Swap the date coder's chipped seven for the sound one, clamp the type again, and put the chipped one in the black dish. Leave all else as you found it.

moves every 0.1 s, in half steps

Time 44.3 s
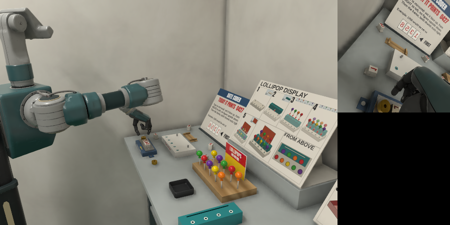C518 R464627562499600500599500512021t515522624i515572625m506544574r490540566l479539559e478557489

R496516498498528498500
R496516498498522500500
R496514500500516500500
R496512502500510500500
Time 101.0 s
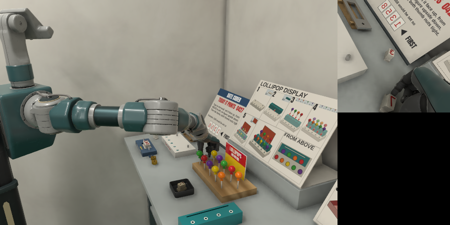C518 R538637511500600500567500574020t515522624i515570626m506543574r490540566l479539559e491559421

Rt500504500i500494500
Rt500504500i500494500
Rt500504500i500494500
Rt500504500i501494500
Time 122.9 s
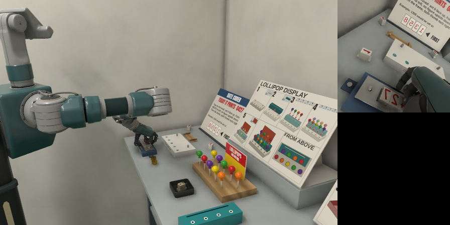C518 R468638550498599514596498528033t515515610i515582612m506544566r490542558l478541553e487562472

R496494500t499497501r500500504l501500504
R496476500t499496501i500500499m500500504r500500504l500500503
R498456496t500498500m500500503l500500502
R503444484r500500502
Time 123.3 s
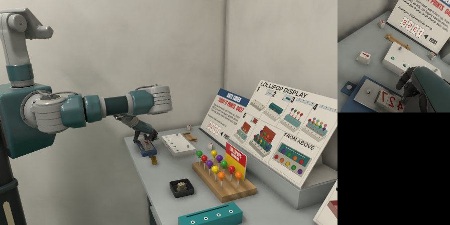C518 R468634549498599514596498528036t515512611i515582612m506543573r490541563l478540558e488559471

R511448467496500498500r500500502
R519468441492500497500l501500501
R524488424490500499500r500499501
R527498416488500499500l500499501
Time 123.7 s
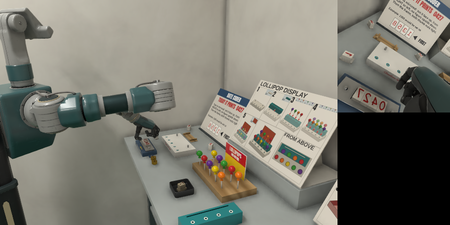C518 R471626540499599510596498528036t515512611i515582612m506543574r490541565l479540559e491554460

R527500416488498499500r500499501l500499501
R525498420488498499500
R520502431490500499500
R512514453
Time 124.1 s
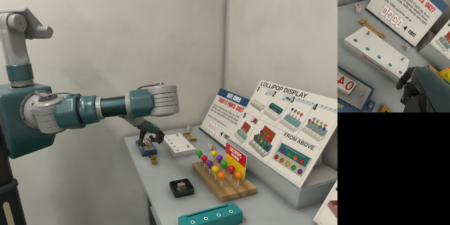C518 R478627520500600502596500529036t515512611i515582612m506543574r490540566l478539560e493553444

R506518476496500500500
R501510492
hold
R498500500
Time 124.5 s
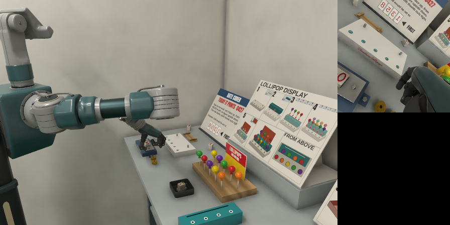C518 R479629517500600500596500529036t515512611i515582612m506543574r490540566l478539560e493555441

hold
Ri500500501
Rt501497505i499504506
Rt501490511i499513512
Rt501482511i500517510
Rt499482506i501517504
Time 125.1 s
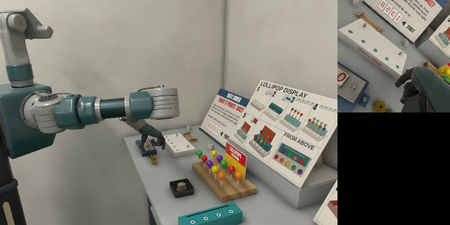C518 R479629517500600500596500529054t516501622i514596624m506543574r490540566l478539560e493555442

Rt501488501
Rt499494499
hold
hold
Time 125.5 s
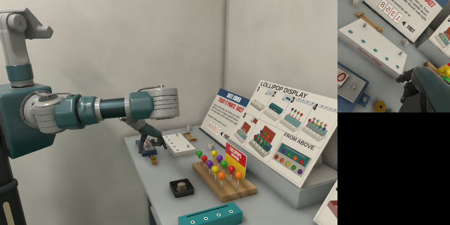C518 R479629517500600500596500529072t515488623i515606623m506543574r490540566l478539560e493555442

R496504500t500506502i500493502
R496510500t500513502i500488502
R496514500t500516501i500484501
R498516502t500512500i500488500
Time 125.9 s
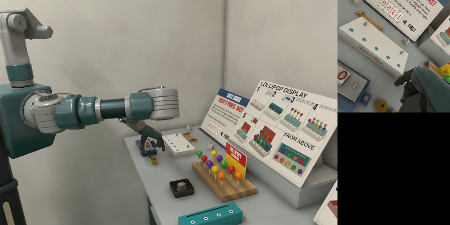C518 R479631517500600500596500529057t515497625i515596626m506543574r490540566l478539560e493556442

R498518502t500510500i500489500
R496518500t500511500i500488500
R496518500t500513500i500488500
R498520502t500500499i500499500e499506508
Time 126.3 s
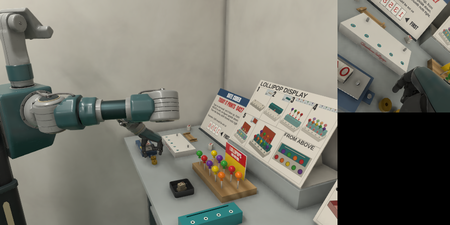C518 R479635517500600500596500529034t515512625i515579626m506543574r490540566l478539560e493558443

R498520500t500505499i500495499m500500499r500500499l501500499e500506506
R496518500t500499500i500497500m499500500r500501500l501500500e500504506
R496510500t500504500r500501500e500506502
R498502500t500502500i500499500
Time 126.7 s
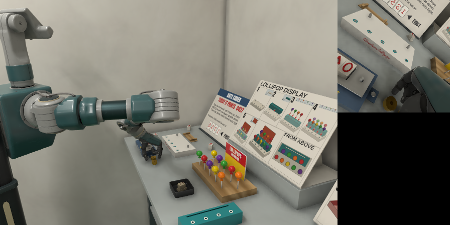C518 R478639518500600500596500529028t515516624i515574625m506543574r490541566l479539560e493559445

Rt501509499i501491499m501500499r500500498l500500498
Rt500500501i500499500m501500500r500499500l499500500
Rt500505500i500495500m500500499r500500499l500500499
Rt499502500m500500501r500500501l500500501
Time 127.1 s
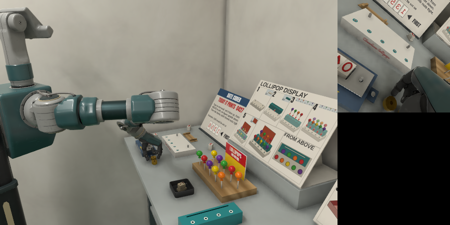C518 R479639517500600500596500529022t515520625i515570625m506543573r490540565l478539559e493559445

Rt500505500i500496500
Rt500504500i500496500
Rt500504500i500496500
Rt500504500i500496500
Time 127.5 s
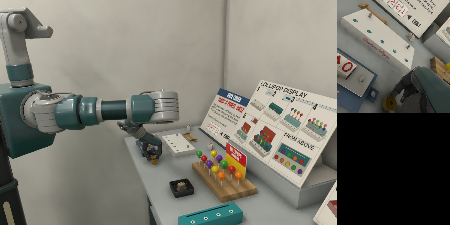C518 R479639517500600500596500529013t515526624i516565625m507543574r490540566l478539560e493559444

Rt500504500i500495500
Rt500502499i500498499
Rt500507498i501493498m500500498r500500498l501500499
Rt501512497i502488496m500500497r500500497l501500497
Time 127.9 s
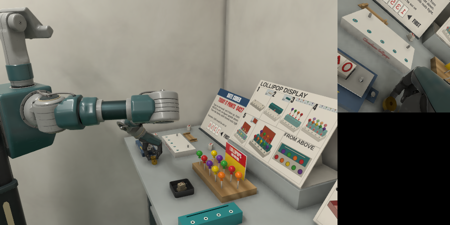C518 R479639517500600500596500529011t515527624i515564625m507543574r490540566l479539559e493559444

R498496500t501514497i502487496m500500497r500500497
R498478500i502486496m500500497r500500497l501500497
R496456504t501514496m500500497r500500497
R491444517m500500497r500500497l501501498
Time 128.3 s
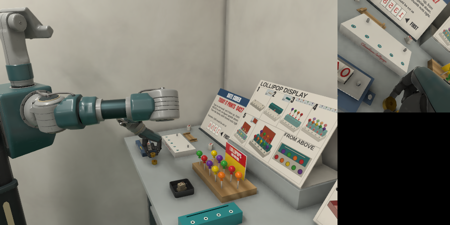C518 R478633518500600500596500529010t515528624i516563625m507543569r490540561l479539555e493557444

R485444537500500498500m500500497r500500497l500500498
R477464566
R471488590m500500497r500501497l500500498
R468500600
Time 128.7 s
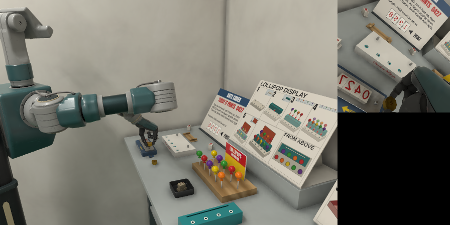C518 R474627531500600500596500529010t515529624i516563625m507543566r490540559l479539553e492554457

R466498600m500500497l500501498e472498600
R466498596
R468498592m500501498r500501499l500501499
R474502572
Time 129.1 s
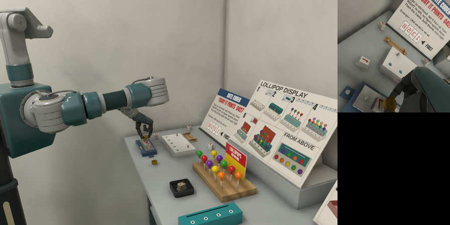C518 R468627552500600500596500529010t515529624i516563625m507544563r490541557l478540551e485554477

R482506547
R490504523m500501500r499501499l500501500
hold
hold
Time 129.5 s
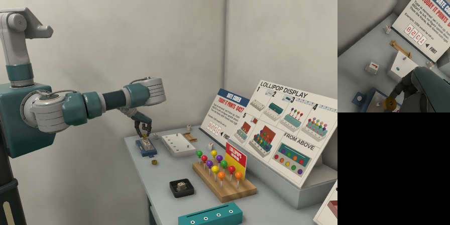C518 R466628559500600500596500529011t515529624i516563625m507545563r490542556l478541551e482555483

hold
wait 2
R496500504
R493502507
R493502509
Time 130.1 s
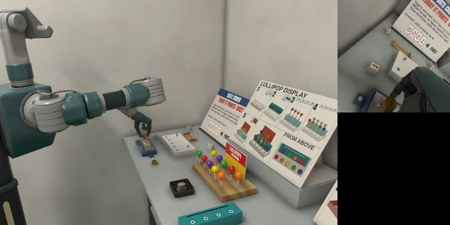C518 R465629559500600500596500529011t515529624i516563625m507545563r490542556l478542551e481556484

R493502507
R491502507
R491504507
R494504505
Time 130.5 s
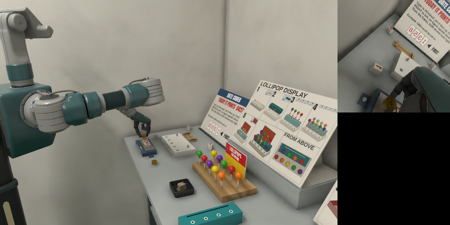C518 R464629561500600500596500529011t515529624i516563625m507545563r490542556l478542551e480556486

R498506502
R498506500
R498508500
R498508500
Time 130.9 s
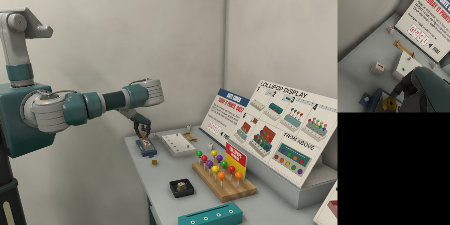C518 R464631561500600500596500529011t515528624i516563625m507545563r490542556l478542551e480557486

R498508500
R498504500
hold
R498500500t502514497r500501500
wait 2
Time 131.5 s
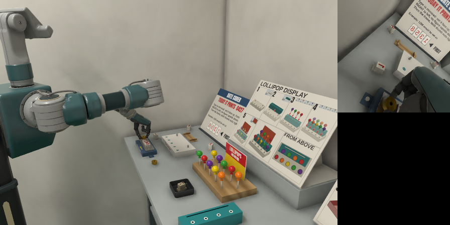C518 R464632561500600500596500529011t515528624i516563625m507545563r490543556l478542551e480558486

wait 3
R498498498t502509498i501492498
R494498500t500501500i500499500
R471500510t500499500i500501500
R455500516t500498500i500501500
R470502504t500497500i501498499
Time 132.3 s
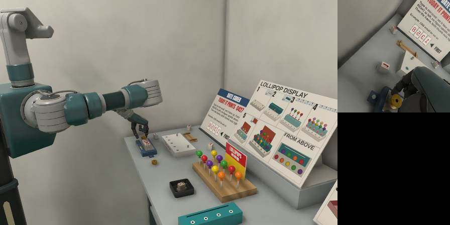C518 R461632563501600500596499528017t515527625i515572627m507545563r490543556l478542551e478558489

R498500480t500497500i501495499
R509500463500500502500t500497500i501493498
R509500461i500492498
R526500482i500489498
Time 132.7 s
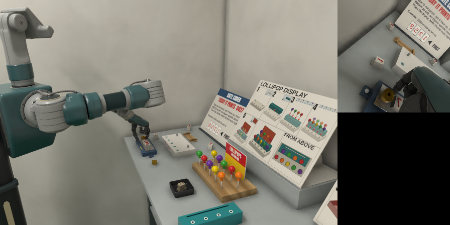C518 R462632557500600500596500529019t515523625i516570625m507545563r490543556l478542551e481557485

R545500510i500490498
R530500528i500498500m500499502r500499502l500500501
R499500532t500501500i499503501m500499506r500498503l501498503
R489498539i499504501r500498503
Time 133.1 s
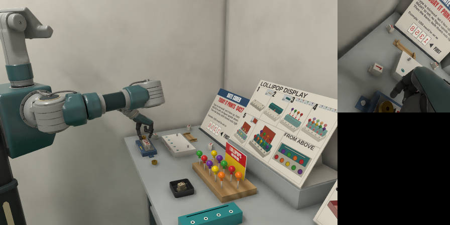C518 R467632562499600500596501529023t510518625i516567625m507544567r490541559l478540553e481558485

R491498539m500500504r500498503l501498502
R466498517t507509499r500500502l500500502
R439500485t504509499
R458498469t501503500m500500502r500500502l500500502
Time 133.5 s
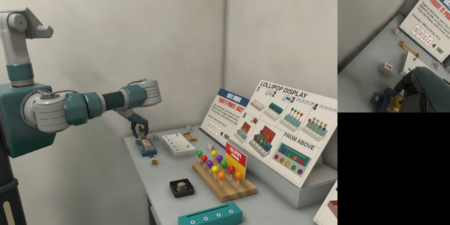C518 R459632564500600500596500529017t517526624i515570626m507544569r490541561l478540556e477558490

R501498466t499500500i500501500m499499503r500500502
R515502461t498498500i499498499r500500502l500500502
R513500459i499494499r500500502l501500502
R528500482i499491499
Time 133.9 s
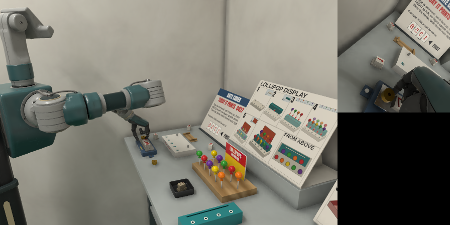C518 R462632557500600500596500529018t515524624i515571626m506543572r490541564l479539558e481558485

R545500510i500492499
R530500528i500498500m500501501
R499500532i500501500r500500501
R491498537t503503500
